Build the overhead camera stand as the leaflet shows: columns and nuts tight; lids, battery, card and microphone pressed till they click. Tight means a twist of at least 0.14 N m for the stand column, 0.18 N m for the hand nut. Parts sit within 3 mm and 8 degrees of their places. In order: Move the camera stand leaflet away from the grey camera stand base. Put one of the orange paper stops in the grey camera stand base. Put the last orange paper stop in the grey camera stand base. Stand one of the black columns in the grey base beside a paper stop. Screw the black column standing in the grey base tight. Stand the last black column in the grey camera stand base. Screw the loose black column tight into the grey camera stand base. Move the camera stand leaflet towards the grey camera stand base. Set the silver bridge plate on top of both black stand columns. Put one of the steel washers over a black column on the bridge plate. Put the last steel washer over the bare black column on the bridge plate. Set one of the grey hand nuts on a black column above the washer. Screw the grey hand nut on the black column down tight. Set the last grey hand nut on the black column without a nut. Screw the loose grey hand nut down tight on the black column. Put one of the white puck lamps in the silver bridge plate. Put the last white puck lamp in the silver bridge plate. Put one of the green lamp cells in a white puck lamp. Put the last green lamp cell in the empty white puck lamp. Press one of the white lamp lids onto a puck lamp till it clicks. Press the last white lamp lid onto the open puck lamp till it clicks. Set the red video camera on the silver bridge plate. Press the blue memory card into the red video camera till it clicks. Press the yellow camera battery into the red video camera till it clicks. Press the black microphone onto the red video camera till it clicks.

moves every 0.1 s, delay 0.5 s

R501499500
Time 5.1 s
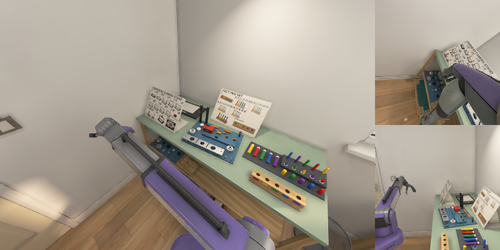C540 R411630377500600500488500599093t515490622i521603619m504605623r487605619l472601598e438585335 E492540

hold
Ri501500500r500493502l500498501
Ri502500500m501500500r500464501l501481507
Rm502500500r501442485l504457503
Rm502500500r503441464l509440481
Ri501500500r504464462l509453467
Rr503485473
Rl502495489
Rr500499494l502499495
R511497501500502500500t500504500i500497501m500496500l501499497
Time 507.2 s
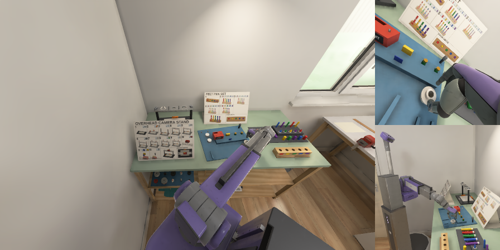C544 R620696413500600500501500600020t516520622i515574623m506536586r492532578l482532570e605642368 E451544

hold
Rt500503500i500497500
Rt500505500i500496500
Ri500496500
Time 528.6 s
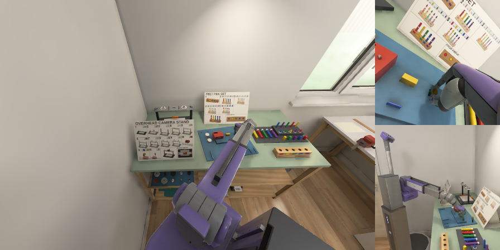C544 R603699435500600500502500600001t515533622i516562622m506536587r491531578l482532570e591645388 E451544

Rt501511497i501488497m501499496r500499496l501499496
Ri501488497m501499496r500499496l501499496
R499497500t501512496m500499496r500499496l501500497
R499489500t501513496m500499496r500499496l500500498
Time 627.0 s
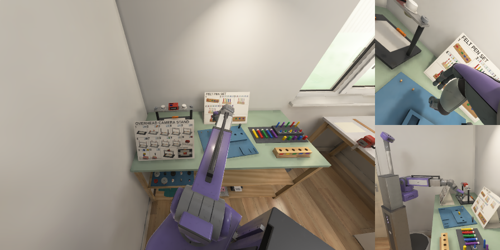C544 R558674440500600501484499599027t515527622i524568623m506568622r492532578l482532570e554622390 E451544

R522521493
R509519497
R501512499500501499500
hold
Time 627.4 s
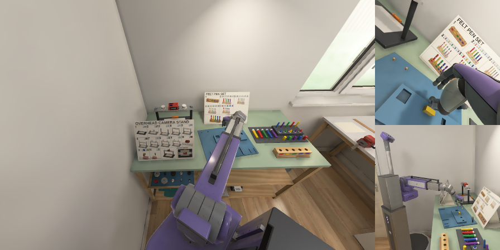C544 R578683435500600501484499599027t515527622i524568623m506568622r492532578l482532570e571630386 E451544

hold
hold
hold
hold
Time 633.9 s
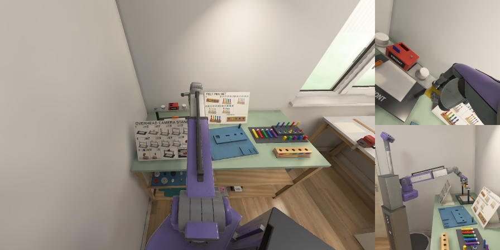C544 R503643461500600500489500599007t515537621i522560622m505558623r492529564l483531557e512598408 E451544

R457498514500501500500
R467510511
R481518506
R493519501
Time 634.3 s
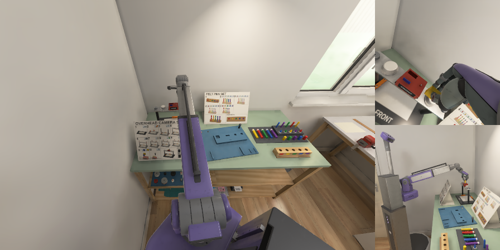C544 R481634468500600500490500600007t515537621i522560622m505558623r492529564l483531557e493590416 E451544

R500511499
hold
R501499499t499518492
hold
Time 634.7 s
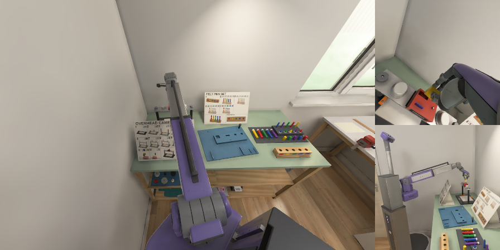C544 R465635474501600499491501600007t515537621i522560622m505558623r492529564l483531557e477589422 E451544

R501499499
hold
R501499499
R502499499
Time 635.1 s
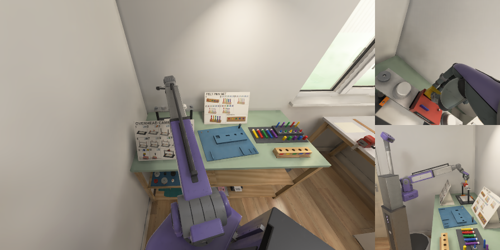C544 R464640474500600500491500600007t515537621i522560622m505558623r492529564l483531557e476594423 E451544

hold
hold
hold
Rm500487493l501499503
hold
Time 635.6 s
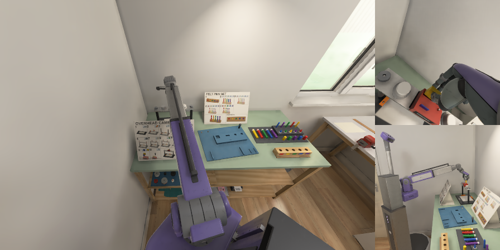C544 R464640474500600500491500600007t514537621i522560622m505558623r492529564l483531557e476594423 E451544

Rl501500503
Rl501500504
hold
Rr499500498
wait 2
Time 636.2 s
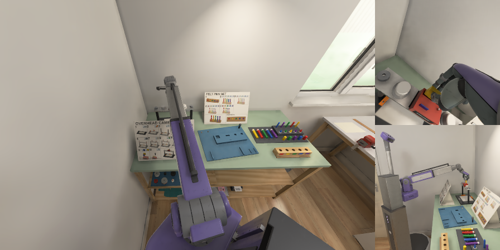C544 R465640474500600500491500600007t514537621i522560622m506558623r493529564l483531558e476594423 E451544

hold
R501499498502498501500
R501500498504496502500
R501500497505495502500
R501500498505495502500
R501500498503496501500
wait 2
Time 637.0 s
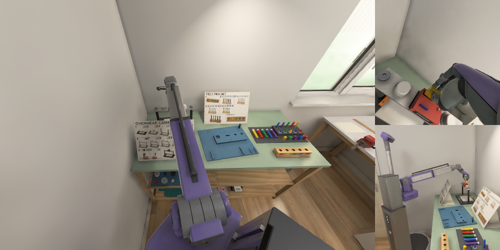C544 R465640474499600501490498599007t514537621i522560622m506558623r492529565l483530560e477594422 E451544

hold
hold
hold
hold
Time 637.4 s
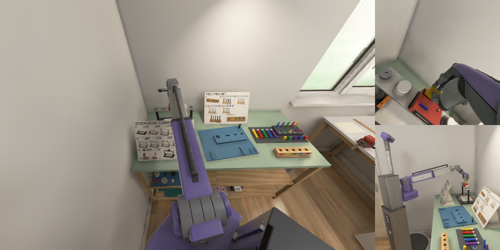C544 R465640474497600507483493598007t514537621i522560622m506558623r492529565l483530560e479596419 E451544

R500499500
R499500500
R499501500
R500503499
R501504499
R501505499
R500504499
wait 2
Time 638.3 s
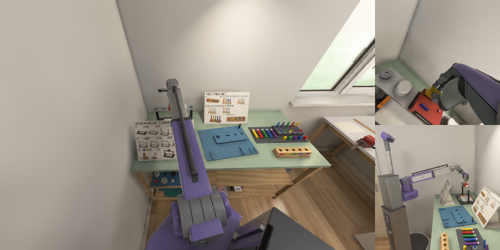C544 R464641474497600506483493598007t514537621i522560622m506558623r492529565l483530560e479597420 E451544

hold
R500501500t501508498i501500500m500496499r499502512l500502510
R500503500t503518493i500494499m500491496r499501508l500501507
R501504499t504527487i499489497m499486493r499501501l501501501
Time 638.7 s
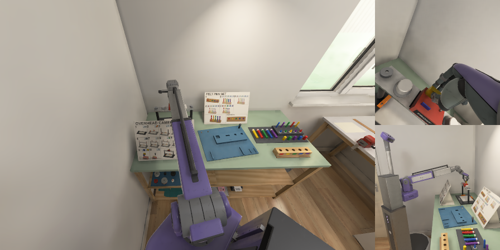C544 R465643474497600506483493598007t515537621i522560622m506558623r492529565l483530560e479599419 E451544

R500505499i498488496r500499496l502500496
R500506500i498487496m499484492r500499496
R500506500r500499496l501500496
R501505499t503526487r500499496l501500496
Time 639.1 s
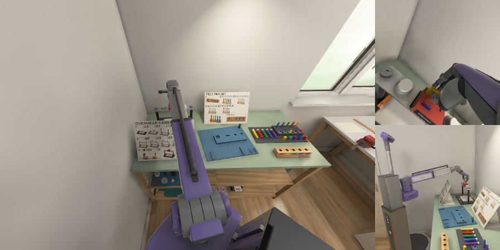C544 R464643474497600507483493598008t515537621i523561622m506559623r492529572l482531565e479599420 E451544

R501507499
R501508500r500500496l501500498
R501509500
R501509500
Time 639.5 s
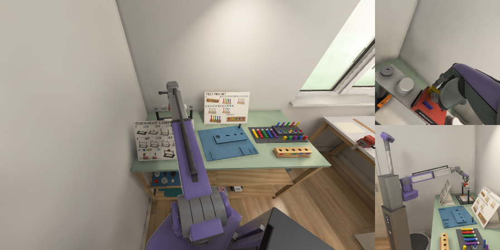C544 R464645474497600507483493598006t515538621i523560622m503558623r492529570l483531562e479600420 E451544

hold
R500504500t502525488r500500498l501500500
R500502500
R501500500
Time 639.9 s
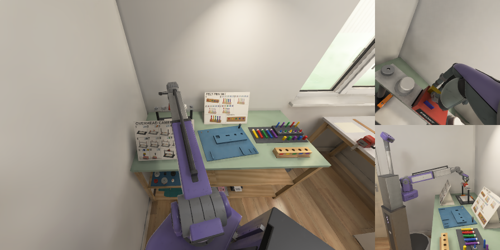C544 R464646474497600507483493598006t515539621i523561622m503558623r492528565l483531558e479601420 E451544

R501500500
hold
hold
Rt500514494i499493498m502491496r500500499
Rt500501500i500501500m501500500r500500501l500500501
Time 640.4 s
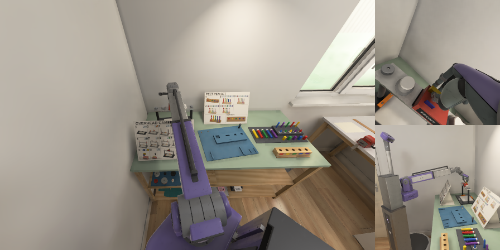C544 R464646474497600507483493598006t515538621i523561622m502558623r493528564l483531557e479602420 E451544

Rt500499500m500501500r499500500l499500500
Rr500500499l500500499
Rt500499500i500501500m499501500r500500499l501500500
Rl501500500
Rt500495500i500505500m499505500r500500501l500500501
Rt500491500i500507500m501507500r500500503l500500506
Rt500490500m502506500r499502509l500499507
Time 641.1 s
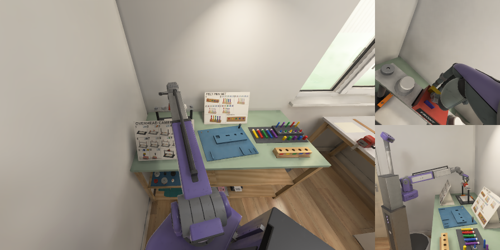C544 R465646474497600507483493598010t515536622i523562623m503560623r492528565l482531557e479602420 E451544

Rt500491500i501502500m503503500r499501507l500501507
Rt500493500m503501500l500501504
Ri501498501r500501503l500501503
R501491499r500501503
R503476499500501500500t500496501i500499500r500501503l500501502
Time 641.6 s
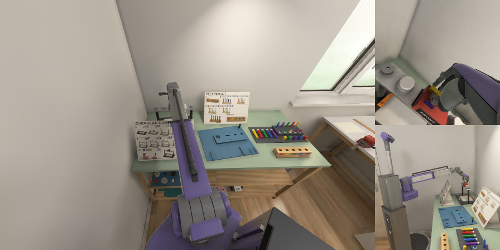C544 R465647474497600507483493598018t515532621i523567623m502564623r493528566l483530558e479602419 E451544

R504472498r499501503l500501505
R503483499t500503501
Rt500505501l500501502
Rt500504500l500501501
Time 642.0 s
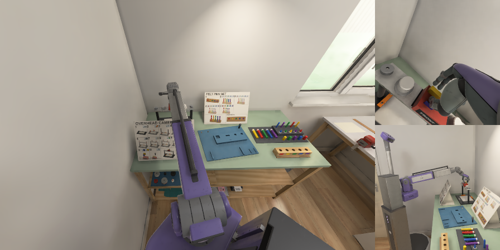C544 R465647474497600506483493598027t515526621i524569623m506567623r492530573l482531565e479602420 E451544

hold
R502498498t500499500i500502500m500502500
R513494498500501500500t500496500i500504500m500505500
R526492497i500504500
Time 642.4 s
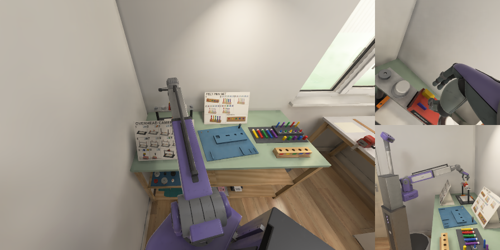C544 R466639474497600506484493599030t515523622i524567623m506567623r491531578l482532569e480595420 E451544

R540497496499501500500
R549506495499502500500
R554512495
R555514494500502500500
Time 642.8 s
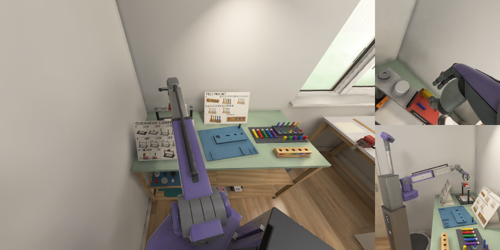C544 R466638474497600506484493599027t515526622i524569623m506569623r491531578l482532570e480595419 E451544

R554514494499502499500
R554515494
R554515495499502499500
R554515495
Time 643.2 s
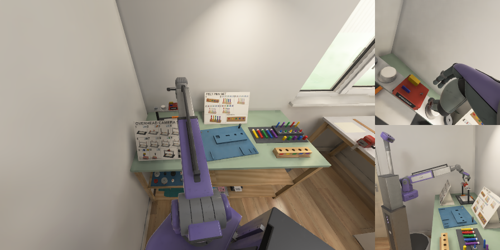C544 R483639472497600506487494599034t515523622i524572623m506572623r491531578l482532570e492594418 E451544

R554514495
R554515494500502499500
R554515494499502499500
R553514495499502500500
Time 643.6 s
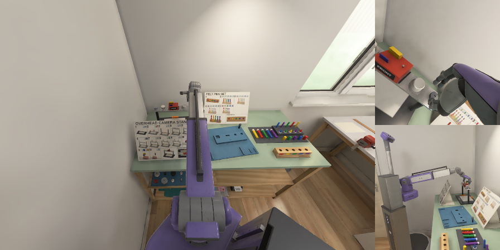C544 R505645470498600505489495599034t515523622i524572623m506572623r491531578l482532570e510600416 E451544

R553514495499502500500
R553515495500502499500
R553515495500502499500
R553514495
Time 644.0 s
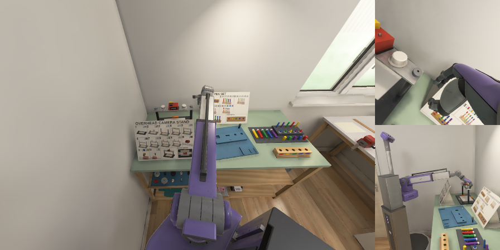C544 R527652468498600504491496600034t515523622i524572623m506572623r491531578l482532570e528605414 E451544

R554514494499502499500
R553514494
R552514495499502499500
R553515495
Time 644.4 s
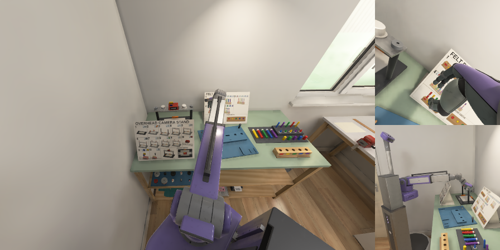C544 R549658466498600503493496600034t515523622i524572623m506572623r491531578l482532570e546610413 E451544

R553515495500502499500
R552514494500502499500
R553515494499502499500
R553516495499502500500
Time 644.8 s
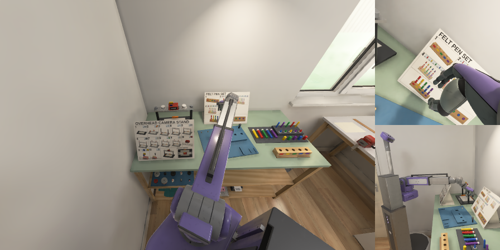C544 R571664464499600502495497600034t515523622i524572623m506572623r491531578l482532570e565615412 E451544

R551519495
R549521495500502499500
R538526496499502499500
R525529497
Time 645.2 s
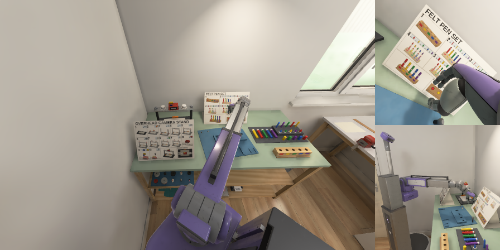C544 R594671462499600502498498600034t515523622i524572623m506572623r491531578l482532570e583620412 E451544

R512527498500501499500
R503521499
R499510500
R499503500
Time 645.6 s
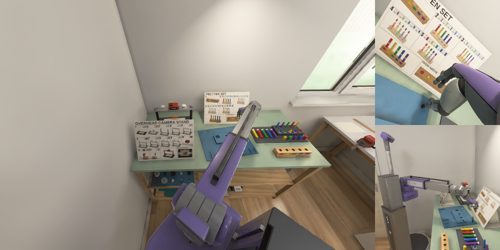C544 R614679460499600501500499600034t515523622i524572623m506572623r491531578l482532570e602627412 E451544

hold
hold
hold
hold
